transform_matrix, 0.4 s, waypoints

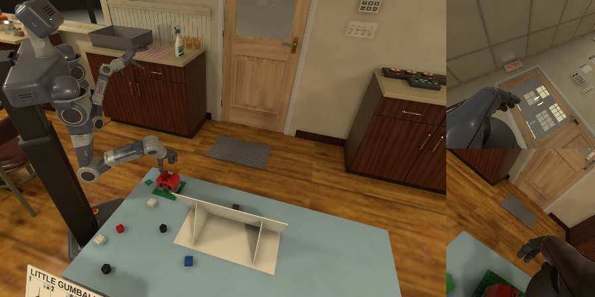R 379 -218 100, -2 -4 -100, 72 69 -4, 73, tips 15 2 124, 24 90 125, 6 90 125, -10 40 66, -21 39 59. L 464 392 448, 90 24 -37, -36 -10 -93, 96, tips 15 12 123, 21 -106 124, 4 -106 125, -13 -107 122, -28 -104 102. Base. Camera 187 -1177 955, 37 70 -61, 89 -45 3
right matrix: -0.692 0.721 -0.019 0.379 0.721 0.691 -0.042 -0.218 -0.018 -0.043 -0.999 0.100; gripper: 0.073; thumb: 0.015 0.002 0.124; index: 0.024 0.090 0.125; middle: 0.006 0.090 0.125; ring: -0.010 0.040 0.066; little: -0.021 0.039 0.059
left matrix: 0.260 -0.361 0.896 0.464 -0.966 -0.097 0.241 0.392 -0.001 -0.928 -0.374 0.448; gripper: 0.096; thumb: 0.015 0.012 0.123; index: 0.021 -0.106 0.124; middle: 0.004 -0.106 0.125; ring: -0.013 -0.107 0.122; little: -0.028 -0.104 0.102
base: 0.000 0.000 0.000

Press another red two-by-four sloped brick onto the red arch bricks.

right matrix: -0.689 0.725 0.003 0.377 0.724 0.689 -0.005 -0.221 -0.006 -0.001 -1.000 0.118; gripper: 0.067; thumb: 0.016 0.007 0.126; index: 0.024 0.089 0.125; middle: 0.006 0.089 0.125
left matrix: 0.260 -0.363 0.895 0.468 -0.966 -0.095 0.242 0.389 -0.003 -0.927 -0.375 0.448
